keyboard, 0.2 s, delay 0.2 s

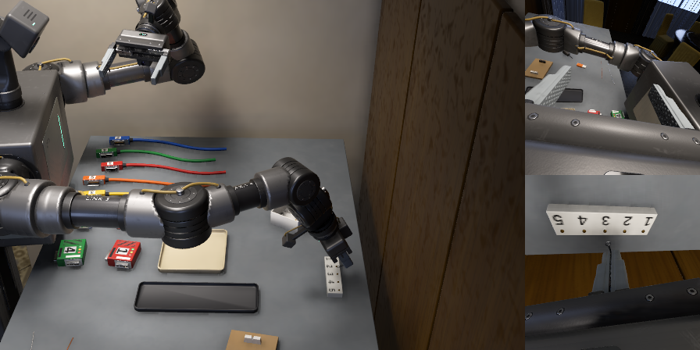R 199 1015 1137, 46 88 14, -29 0 96, 0. L -288 648 1332, -22 29 -93, -97 -4 22, 110. Base. Camera 1064, 0 57 82, 100 -1 0

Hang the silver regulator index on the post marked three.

R> f1 x1
